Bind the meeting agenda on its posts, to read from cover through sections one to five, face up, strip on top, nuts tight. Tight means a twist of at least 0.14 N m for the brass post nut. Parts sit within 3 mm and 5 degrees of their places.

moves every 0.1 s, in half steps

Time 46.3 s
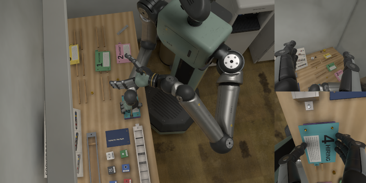C571 R488927375499600501401499487080t500452645i523550647m500550647r477550647e516872459 L482786376411525539539496592126t500576645i523426647m500426647r477426647e590801299

hold
hold
R502498501
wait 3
R501512503
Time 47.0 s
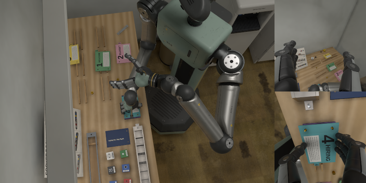C571 R487927375498600501401499487080t500452645i523550647m500550647r477550647e516872459 L482786377411525539539496592126t500576645i523426647m500426647r477426647e590801299

R501526503
R501528503
R502520501
R502510501
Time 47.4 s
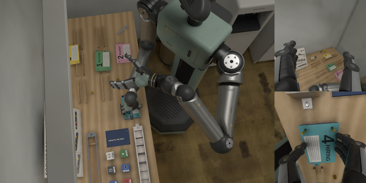C571 R488933375498600501401499487080t500452645i523550647m500550647r477550647e515872459 L482786376411525539539496592126t500576645i523426647m500426647r477426647e590801299

R499502502
hold
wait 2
Rt500508500i500496500m500496500r500497500
Rt500497500i500502500m500503500r500503500
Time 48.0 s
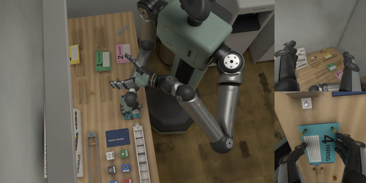C571 R487933375498600501401499487080t500452645i523550647m500550647r477550647e515872459 L482786376411525539539496592126t500576645i523426647m500426647r477426647e590801299

Rt500490500i500507500m500507500r500507500
Rt500488500i500508500m500508500r500507500
Rt500491500i500505500m500505500
hold
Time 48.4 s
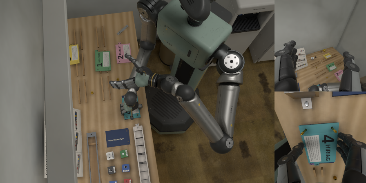C571 R487933375498600501401499487096t500443646i523556647m500557647r477556647e515872459 L482786376411525539539496592126t500576645i523426647m500426647r477426647e590801299

hold
hold
R501496503t500498500i500502500m500501500r500502500
R501490503t500500499i500500499m500500499r500500499
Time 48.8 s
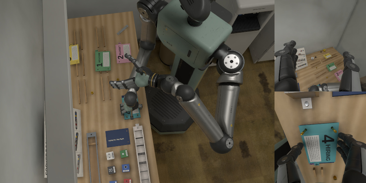C571 R487933375498600501401499487098t500442646i523557647m500557647r477557647e515872459 L482786376411525539539496592126t500576645i523426647m500426647r477426647e590801299

R501470503
R496450504t500501500r500499500
R476442517496500504500t500502500i500499500m500499500r500499500
R452448534488500510500t500501500
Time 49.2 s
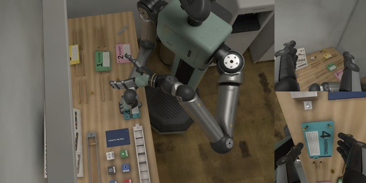C571 R485924376497600499401497487097t500442645i523556646m500556646r477556646e516872460 L482786376411525539539496592126t500576645i523426647m500426647r477426647e590801299

R423470556483500516500
R403490570479500521500
R395498577479500521500
R397498576481500520500
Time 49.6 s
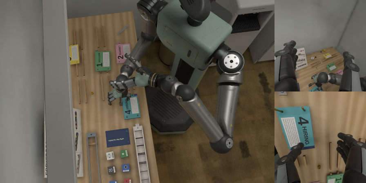C571 R465919389484597485402482488095t500443645i523556646m500556646r477556646e518872475 L482786377411525539539496592126t500576645i523426647m500426647r477426647e590801299

R397500581487502518500
R403500583492502516500
R409500584497502514500e523498494
R412500588502502514500e504500491
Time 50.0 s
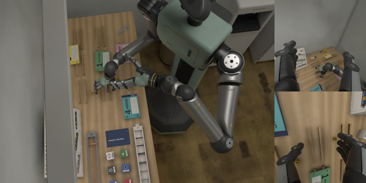C571 R443919407472594479405469490095t500443645i523556646m500556646r477556646e528871476 L482786376411525539539496592126t500576645i523426647m500426647r477426647e590801299

R427500575504500511500e493502492
R438500570505502507500e485504495
R440500566508502506500e479504489
R436500571510502503500e470506480
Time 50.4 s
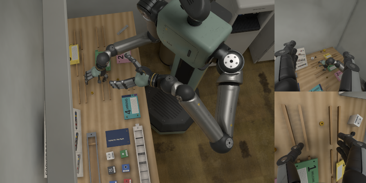C571 R427919423466592483407464489095t500443645i523556646m500556646r477556646e526871473 L482786377411525539539496592126t500576645i523426647m500426647r477426647e590801299

R427500580510500498500e451506460
R413500589512500495500e428506446
R408502591512500486500e401500442
R404502589512500477500
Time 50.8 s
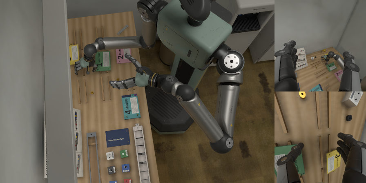C571 R409920442471595491406470487095t500443645i523556646m500556646r477556646e511872461 L482786377411525539539496592126t500576645i523426647m500426647r477426647e590801299

R404500584512498468500
R403500583511498461500
R415500572510498462500
R429498563508498466500e369432540
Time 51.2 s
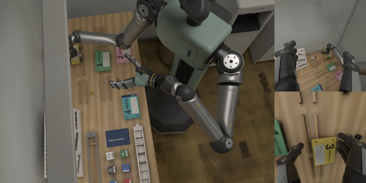C571 R388921460498600497401498485095t500443645i523556646m500556646r477556646e476863460 L481786377411525539539496592126t500576645i523426647m500426647r477426647e590801299

R445502553508500470500e389428539
R461514539506500479500e408430532
R479522525504500487500
R493514510503500495500
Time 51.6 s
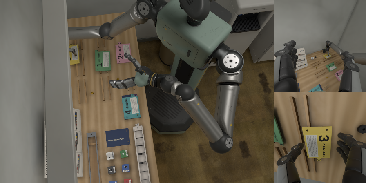C571 R378924469517599501402517485095t500443645i523556646m500556646r477556646e456848467 L481786377411525539539496592126t500576645i523426647m500426647r477426647e590801299

R501502503
hold
hold
hold
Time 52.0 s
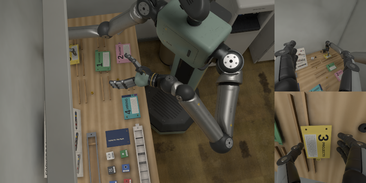C571 R378924469517599502402517485095t500443645i523556646m500556646r477556646e456847468 L482786377411525539539496592126t500576645i523426647m500426647r477426647e590801299

hold
R505496498
hold
R505496498
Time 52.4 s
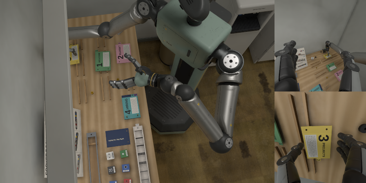C571 R378924469516599502402517485095t500443645i523556646m500556646r477556646e456848467 L481786377411525539539496592126t500576645i523426647m500426647r477426647e590801299

hold
hold
R513514511501504503500
R522530520502506505500
R522530518502504505500
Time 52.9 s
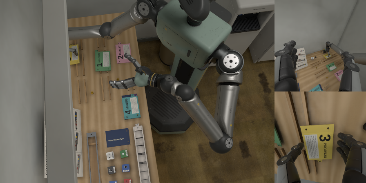C571 R380928471515599502402515488095t500443645i523556646m500556646r477556646e459850468 L481786377411525539539496592126t500576645i523426647m500426647r477426647e590801299

R515522510
R507518504
R506518501
hold
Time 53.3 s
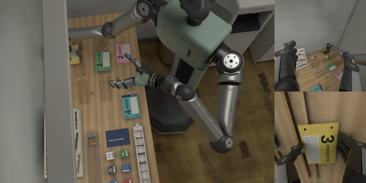C571 R382933472514599502402514488096t500443645i523556646m500556646r477556646e460851469 L481786377411525539539496592126t500576645i523426647m500426647r477426647e590801299

R504502500
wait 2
Rt500503500m500496500r500499500
R504500500t500507500m500492500
Rt500510500m500499500
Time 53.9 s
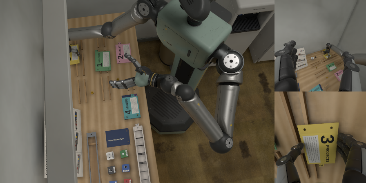C571 R381933472514599502402514488093t500444644i523556646m500554646r477555646e460851470 L481786377411525539539496592126t500576645i523426647m500426647r477426647e590801299

Rt500512500
hold
R504498500t500509500
Rt500501501i500499500m500499500
Rt500501501i500496501m500495501r500496501
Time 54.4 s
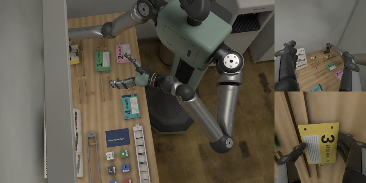C571 R382932472514599502402514488087t500451644i523556646m500555646r477555646e460851470 L481786377411525539539496592126t500576645i523426647m500426647r477426647e590801299

R503498499
Rr500496501
Ri500497500m500497500r500497500
Rt500503500m500497500r500497500
R504498500t500505500i500497500m500496500r500496500
Rt500506500i500496500m500496500r500496500
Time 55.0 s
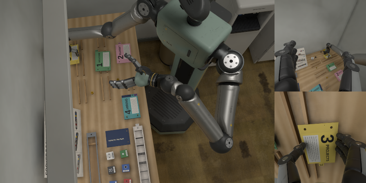C571 R381932472513599502402514488082t500450645i523551647m500550647r477551647e460851469 L481786377411525539539496592126t500576645i523426647m500426647r477426647e590801299

R504498500t500507500m500496500r500496500
R504496500t500508500i500496500m500496500r500496500
R503494499t500508500r500496500
R501490498t500509500i500497500m500496500
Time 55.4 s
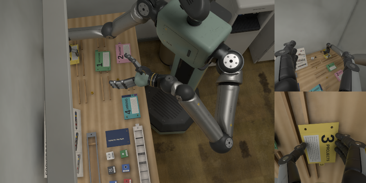C571 R382932472514599502402514488080t500452645i523549647m500549647r477549647e461852469 L481786377411525539539496592126t500576645i523426647m500426647r477426647e590801299

R500480500i500496500m500495500r500496500
R500472500t500510499r500495500
R500464500t500511499i500495500m500494500
R498458499t500512499r500494500
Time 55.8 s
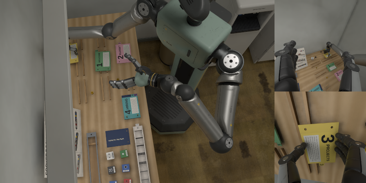C571 R381926472513599502402513488080t500452645i523549647m500549647r477549647e461852469 L481786377411525539539496592126t500576645i523426647m500426647r477426647e590801299

R496454500t500513499i500494500m500493500
R494454499t500514499r500493500
R498470499t500515499i500493500m500492500
hold
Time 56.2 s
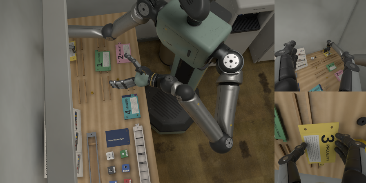C571 R380919472513599502402514488080t500452645i523549647m500549647r477549647e461852467 L481786377411525539539496592126t500576645i523426647m500426647r477426647e590801299

hold
hold
B500500499
B501506494
B502518485
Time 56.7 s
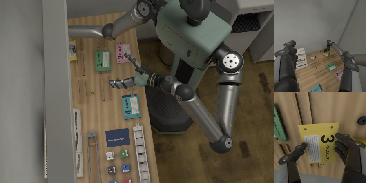C571 R380919473514599502402514489080t500452645i523549647m500549647r477549647e462852467 L481786377412525539540496592126t500576645i523426647m500426647r477426647e590801299

B503531475
B504542467
B505553459
B506558454
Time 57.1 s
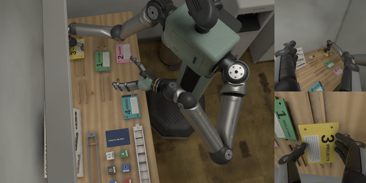C571 R397919478514599501401514499080t500452645i523549647m500549647r477549647e477853464 L488786373416525548548496587126t500576645i523426647m500426647r477426647e589801284

R503496499 B507561451
B507562450
B507558453
B506554456
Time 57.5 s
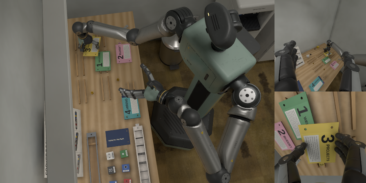C571 R422918482514599499402514513080t500452645i523549647m500549647r477549647e499852458 L496786365424525560561496579126t500576645i523426647m500426647r477426647e582801263

B505546462
B504535471
B502523481
B501511492
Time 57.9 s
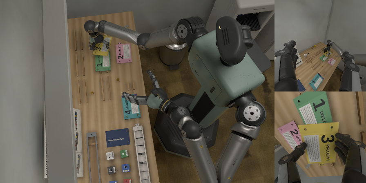C571 R438918483513599498404513523080t500452645i523549647m500549647r477549647e512852452 L501786359430524567568496573126t500576645i523426647m500426647r477426647e577801251

hold
hold
hold
hold
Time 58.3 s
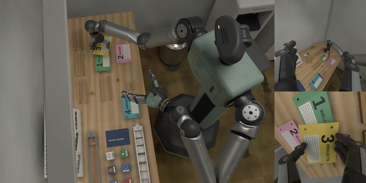C571 R438919484514599497404514523080t500452645i523549647m500549647r477549647e512852452 L500786361430525567568496573126t500576645i523426647m500426647r477426647e576801250

R504494496
hold
hold
hold
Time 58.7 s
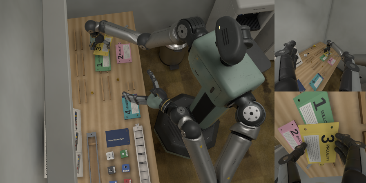C571 R438918484514599498404514523080t500452645i523549647m500549647r477549647e512852452 L501786359430525567568496573126t500576645i523426647m500426647r477426647e577801250

R512496479499498502500
R525494450499496502500
R538492423501492503500
R548488403500490504500
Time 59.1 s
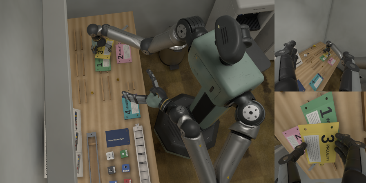C571 R442918475512599498403512519080t500452645i523549647m500549647r477549647e519859444 L501786360430525567568496573126t500576645i523426647m500426647r477426647e577801250

R553488393500490504500
R553492390500490504500
R552494392498490504500
R552496396498490504500
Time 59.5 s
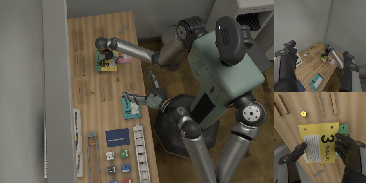C571 R454917450508600499401508512080t500452645i523549647m500549647r477549647e534867427 L501786360430525567568496573126t500576645i523426647m500426647r477426647e576801250

R547498405499490502500
R542498416499492502500
R536498428499494502500
R533500434499494502500
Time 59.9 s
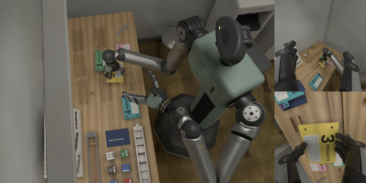C571 R463917431506600499400506505080t500452645i523549647m500549647r477549647e546870418 L501786359430525567568496573126t500576645i523426647m500426647r477426647e576801250

R537498425498492504500e538504472
R545498409500490504500e547502472
R551498398500490504500
R552496396500490504500
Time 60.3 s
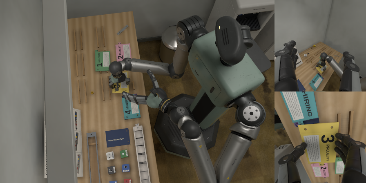C571 R472917412503600500400503498080t500452645i523549647m500549647r477549647e557871413 L501786359430525567568496573126t500576645i523426647m500426647r477426647e576801250

R553496394500490504500e541504507
R552496396500490504500e533504514
R546498407499490502500e521502512
R539502421499492502500e507500508
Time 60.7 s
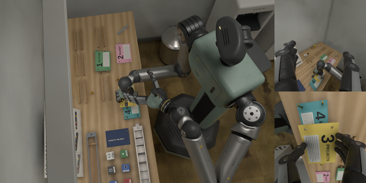C571 R483917389500600500400500490080t500452645i523549647m500549647r477549647e565871416 L501786359430525567568496573126t500576645i523426647m500426647r477426647e576801250

R526514448499496502500
R512522477
R505516494498498499500
hold
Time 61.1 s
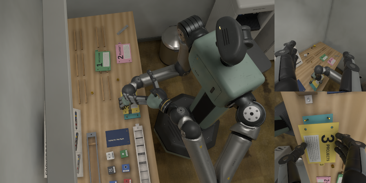C571 R487920381500600500401500488080t500452645i523549647m500549647r477549647e566872418 L501786359430525567568496573126t500576645i523426647m500426647r477426647e577801250

hold
hold
hold
hold
R499500502
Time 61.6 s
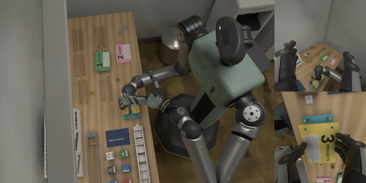C571 R487920381500600500401500487080t500452645i523549647m500549647r477549647e566872418 L501786359430525567568496573126t500576645i523426647m500426647r477426647e577801250

hold
hold
R501498503
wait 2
R506502487
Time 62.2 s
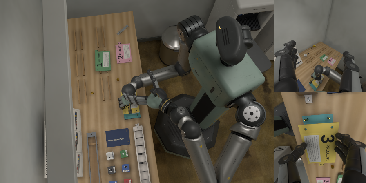C571 R486921381500600500401500487080t500452645i523549647m500549647r477549647e566872418 L501786359430525567568496573126t500576645i523426647m500426647r477426647e577801250

R510508476
R509510478
R506510483
hold
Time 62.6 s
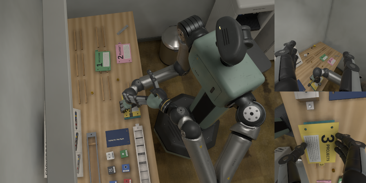C571 R488923376500600500401500487080t500452645i523549647m500549647r477549647e564872419 L501786359430525567568496573126t500576645i523426647m500426647r477426647e577801250

R503500499499500502500
hold
hold
R499502502
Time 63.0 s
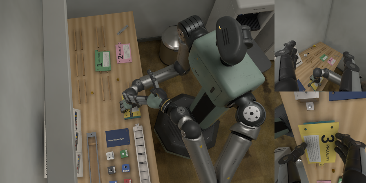C571 R488923376499600500401499487080t500452645i523549647m500549647r477549647e564872420 L501786359430525567568496573126t500576645i523426647m500426647r477426647e576801250

R500506500
R502508501
R502508501
hold
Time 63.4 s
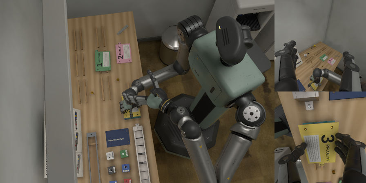C571 R488925376499600500401499487080t500452645i523549647m500549647r477549647e564872420 L501786359430525567568496573126t500576645i523426647m500426647r477426647e577801250

hold
hold
R501502503
R501506503
R502506501
